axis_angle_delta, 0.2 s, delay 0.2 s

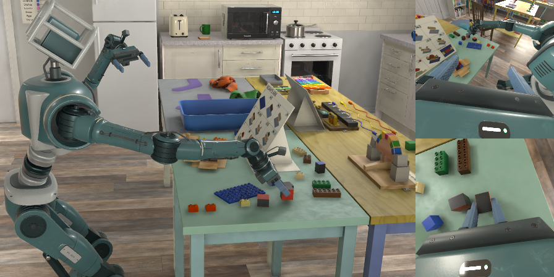R 719 -426 44, 61 -18 -77, -30 -95 -1, 29. L 372 236 378, 21 -91 -36, -98 -19 -9, 110. Base. Camera -156 -1854 797, 36 88 -32, 93 -38 1

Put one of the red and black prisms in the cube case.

right position: -1.7 4.2 5.5; rotation: 0.01 -0.06 -1.00 1.0; gripper: 2.3
left position: 0.0 0.0 0.0
base: 0.0 0.0 0.0
